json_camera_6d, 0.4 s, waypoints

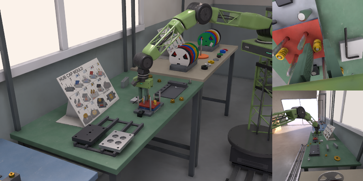R 43 57 1846, 1 93 37, -87 -17 46, 24. Base. Camera 788, -2 -93 -37
{"arm": {"position": [0.043, 0.057, 1.846], "rotation": [-0.488, 0.324, -0.810, -0.873, -0.169, 0.458], "gripper": 0.024}, "base": [0.000, 0.000, 0.000]}

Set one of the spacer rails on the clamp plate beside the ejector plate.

{"arm": {"position": [0.045, -0.026, 1.848], "rotation": [-0.495, 0.321, -0.807, -0.869, -0.173, 0.464], "gripper": 0.044}, "base": [0.000, 0.000, 0.000]}
